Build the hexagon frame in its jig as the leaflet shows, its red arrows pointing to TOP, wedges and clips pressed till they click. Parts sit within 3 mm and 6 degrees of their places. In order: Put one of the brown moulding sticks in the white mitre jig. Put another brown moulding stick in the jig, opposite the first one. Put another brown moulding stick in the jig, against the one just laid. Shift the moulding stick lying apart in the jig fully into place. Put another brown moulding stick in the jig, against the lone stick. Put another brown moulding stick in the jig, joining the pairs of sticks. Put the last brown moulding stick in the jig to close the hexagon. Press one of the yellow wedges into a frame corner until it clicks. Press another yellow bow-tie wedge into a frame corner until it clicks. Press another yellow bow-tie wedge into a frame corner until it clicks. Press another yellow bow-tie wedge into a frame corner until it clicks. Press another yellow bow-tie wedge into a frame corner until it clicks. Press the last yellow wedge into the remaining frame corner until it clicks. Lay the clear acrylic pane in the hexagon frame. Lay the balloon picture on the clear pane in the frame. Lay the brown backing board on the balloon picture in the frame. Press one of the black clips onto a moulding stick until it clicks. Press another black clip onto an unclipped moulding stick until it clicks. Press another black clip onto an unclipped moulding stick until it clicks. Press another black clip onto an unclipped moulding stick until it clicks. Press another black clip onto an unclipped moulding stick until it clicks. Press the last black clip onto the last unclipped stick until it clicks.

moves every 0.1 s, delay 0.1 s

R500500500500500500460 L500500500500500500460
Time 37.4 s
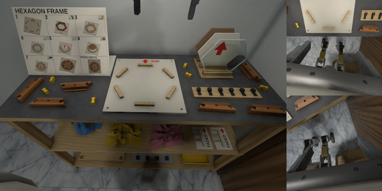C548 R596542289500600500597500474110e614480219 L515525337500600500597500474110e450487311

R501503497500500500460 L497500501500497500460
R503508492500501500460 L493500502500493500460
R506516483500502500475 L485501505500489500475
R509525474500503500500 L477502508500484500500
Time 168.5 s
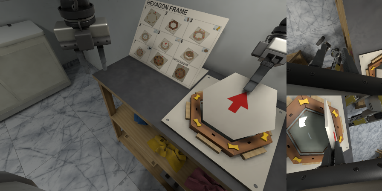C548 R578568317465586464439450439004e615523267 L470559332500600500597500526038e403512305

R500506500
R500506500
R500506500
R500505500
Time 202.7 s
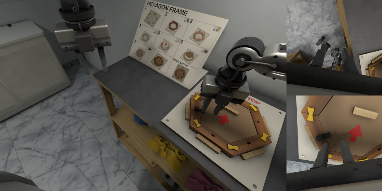C548 R563594317500600500594500467029e615530267 L470560332500600500597500526038e403512305

R538501464499507499500
R538501463499507500500
R538501464500507500500
R538501464500507500500
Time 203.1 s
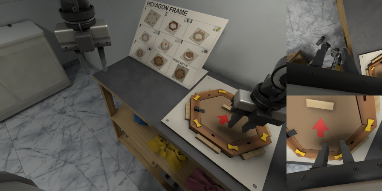C548 R579594300500600500590500457029e627530247 L470560332500600500597500526038e403512305

R538501464499507500500
R539501464499507500500
R539501464499507500500
R538501464500507499500
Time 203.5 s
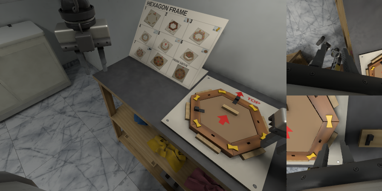C548 R596595284499600500585501447029e631530222 L470560332500600500597500526038e403512305

R538501464500507499500
R538501464499507500500
R538501464499506500500e487498454
R537501465500506500500e485500459
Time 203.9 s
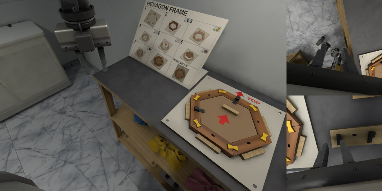C548 R613595268499600500579500438029e628528199 L470560332500600500597500526038e403512305

R536500466500507500500e484501464
R530500472500507500500e487500473
R520501480499505500500e492499484
R511501489499503499500e496499492
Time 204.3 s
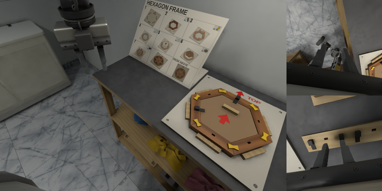C548 R628595254499600500572501431029e621528183 L470559332500600500597500526038e403512305

R505500496e499500497
hold
hold
R500513502
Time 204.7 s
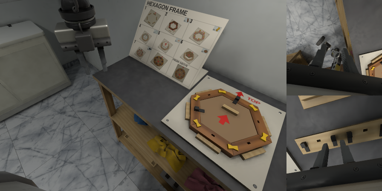C548 R631595250500600500570500429029e620528180 L470560332500600500597500526038e403512305

R500525502500499500500
R500524501
R500516500
R499510500
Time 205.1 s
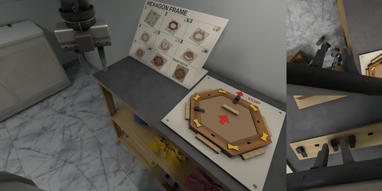C548 R631603251500600499571500430029e621527183 L470560332500600500597500526038e403512305

R500506500
R500503501
hold
R500500500
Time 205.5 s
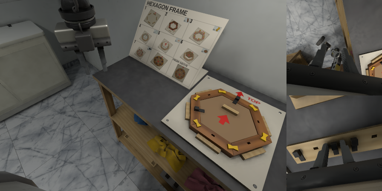C548 R631606251500600500571500430029e622527184 L470560332500600500597500526038e403512305

R500500500500500500471
hold
R500500500
hold
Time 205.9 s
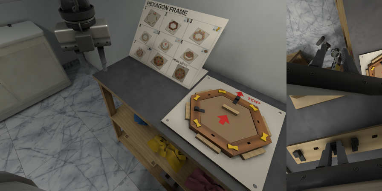C548 R631606251500600500571500430013e622527184 L470560332500600500597500526038e403512305

R500499500
R500495500
R500489500
R499480500500501500500
R498474501500503500500e497502493
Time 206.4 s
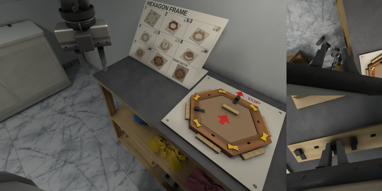C548 R631604251500600500571500430013e622527183 L470560332500600500597500526038e403512305

R496475503500508500500e498504496
R492481505500514500500e500503500
R488490507500517500500
R486496510500518500500
